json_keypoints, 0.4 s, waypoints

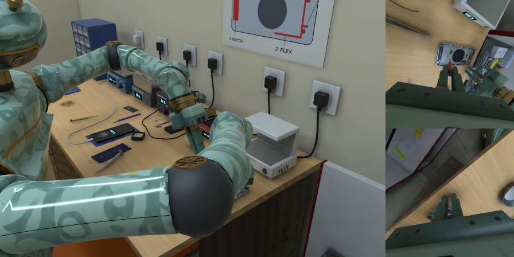R 582 -77 16, 2 13 -99, -99 13 0, 10. L 567 81 78, 20 -44 -88, 36 -80 48, 10. Base. Camera 346 -630 529, 24 85 -46, 96 -28 -2
{"right": {"points": [579.3, -92.0, 135.0, 596.7, -78.6, 16.1, 567.0, -74.6, 16.0]}, "left": {"points": [543.0, 133.9, 183.2, 572.2, 69.3, 85.3, 561.4, 92.9, 71.0]}, "base": [0.0, 0.0, 0.000]}

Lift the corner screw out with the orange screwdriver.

{"right": {"points": [599.8, -77.4, 147.5, 610.5, -62.3, 28.0, 580.9, -67.2, 28.5]}, "left": {"points": [543.1, 133.8, 182.8, 570.5, 73.1, 82.5, 563.3, 89.1, 72.9]}, "base": [0.1, 0.0, 0.000]}
